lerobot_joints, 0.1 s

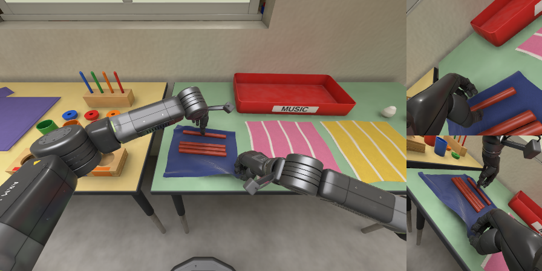R joints 50 53 -58 134 37 -70 52, 411 -125 21, 3 12 -99, 93 37 8, 0, tips 15 45 122, 21 56 125, 4 55 124, -13 52 122, -27 54 109. L joints 82 15 -79 81 44 -74 63, 611 -2 42, -2 -4 -100, -100 8 1, 36, tips 15 -23 124, 21 -73 125, 4 -76 125, -13 -73 122, -28 -75 109. Torso joints 207. Base. Head 0 40. Camera 142 -1 512, 68 0 -74, 0 -100 0
{"right_j1.pos": 49.7, "right_j2.pos": 53.3, "right_j3.pos": -58.3, "right_j4.pos": 134.1, "right_j5.pos": 36.5, "right_j6.pos": -70.2, "right_j7.pos": 52.4, "right_grip.pos": 0, "right_thumb_x.pos": 14.8, "right_thumb_y.pos": 44.7, "right_thumb_z.pos": 121.8, "right_index_x.pos": 20.9, "right_index_y.pos": 56.2, "right_index_z.pos": 124.8, "right_middle_x.pos": 4.0, "right_middle_y.pos": 54.8, "right_middle_z.pos": 124.1, "right_ring_x.pos": -12.5, "right_ring_y.pos": 52.2, "right_ring_z.pos": 121.7, "right_little_x.pos": -27.1, "right_little_y.pos": 54.2, "right_little_z.pos": 109.1, "left_j1.pos": 82.4, "left_j2.pos": 15.4, "left_j3.pos": -79.1, "left_j4.pos": 80.7, "left_j5.pos": 43.9, "left_j6.pos": -74.1, "left_j7.pos": 63.1, "left_grip.pos": 38, "left_thumb_x.pos": 15.2, "left_thumb_y.pos": -23.4, "left_thumb_z.pos": 123.9, "left_index_x.pos": 20.9, "left_index_y.pos": -73.5, "left_index_z.pos": 125.4, "left_middle_x.pos": 4.0, "left_middle_y.pos": -75.6, "left_middle_z.pos": 125.1, "left_ring_x.pos": -12.8, "left_ring_y.pos": -73.1, "left_ring_z.pos": 121.7, "left_little_x.pos": -28.0, "left_little_y.pos": -74.9, "left_little_z.pos": 109.1, "t1.pos": 206.6, "forward.pos": 0.0, "left.pos": 0.0, "turn_left.pos": 0.0, "pan.pos": 0.0, "tilt.pos": 40.0}

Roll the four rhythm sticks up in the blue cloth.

{"right_j1.pos": 49.7, "right_j2.pos": 53.3, "right_j3.pos": -58.3, "right_j4.pos": 134.1, "right_j5.pos": 36.5, "right_j6.pos": -70.1, "right_j7.pos": 52.4, "right_grip.pos": 0, "right_thumb_x.pos": 16.0, "right_thumb_y.pos": 50.0, "right_thumb_z.pos": 119.8, "right_index_x.pos": 20.2, "right_index_y.pos": 51.3, "right_index_z.pos": 123.4, "right_middle_x.pos": 4.0, "right_middle_y.pos": 54.4, "right_middle_z.pos": 124.0, "right_ring_x.pos": -12.5, "right_ring_y.pos": 53.0, "right_ring_z.pos": 121.7, "right_little_x.pos": -27.0, "right_little_y.pos": 54.2, "right_little_z.pos": 109.1, "left_j1.pos": 82.5, "left_j2.pos": 15.2, "left_j3.pos": -79.0, "left_j4.pos": 79.7, "left_j5.pos": 44.3, "left_j6.pos": -73.3, "left_j7.pos": 61.9, "left_grip.pos": 34, "left_thumb_x.pos": 15.1, "left_thumb_y.pos": -24.3, "left_thumb_z.pos": 123.8, "left_index_x.pos": 20.9, "left_index_y.pos": -71.5, "left_index_z.pos": 125.4, "left_middle_x.pos": 4.0, "left_middle_y.pos": -74.5, "left_middle_z.pos": 125.1, "left_ring_x.pos": -12.7, "left_ring_y.pos": -72.7, "left_ring_z.pos": 121.7, "left_little_x.pos": -28.0, "left_little_y.pos": -75.1, "left_little_z.pos": 109.1, "t1.pos": 206.6, "forward.pos": -0.1, "left.pos": 0.0, "turn_left.pos": 0.0, "pan.pos": 0.1, "tilt.pos": 40.0}
